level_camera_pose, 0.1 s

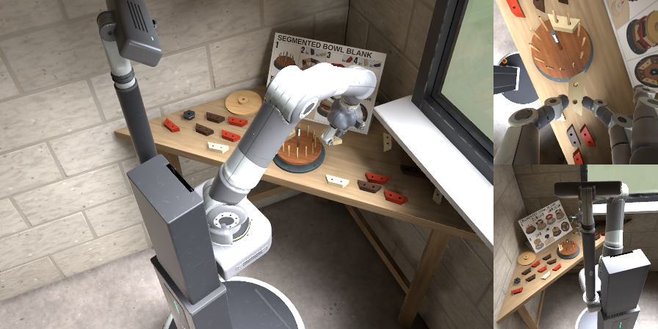R 228 1217 1188, -15 97 17, 74 0 68, 21, tips 0 -24 175, 30 107 171, 0 20 178, -30 108 170. Base. Camera 1355, -4 75 66, 100 6 0
R557804547485597517574500568021t500500500i500500500m500500500r500500500 B500500500

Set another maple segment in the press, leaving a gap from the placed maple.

R551804552490597520588500547006t500520492i500497501m500468485
